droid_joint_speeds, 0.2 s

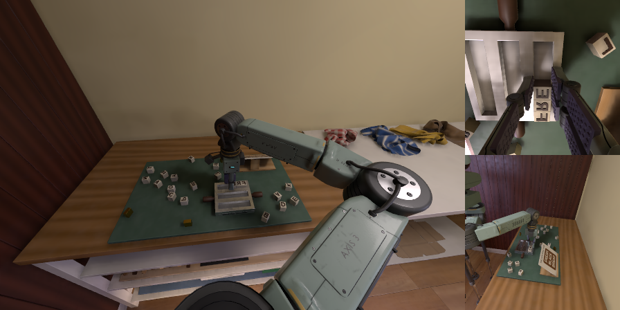R joints 67 103 -80 117 -74 93 -39, 644 -49 58, 0 0 -100, 100 1 0, 23. Torso joints 591. Base. Camera 242 -10 513, 78 -9 -62, -11 -99 0

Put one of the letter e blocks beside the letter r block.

[0.01, -0.01, 0.01, 0.00, 0.00, -0.01, -0.01, 0.73, 0.000, 0.000, 0.000, 0.00]
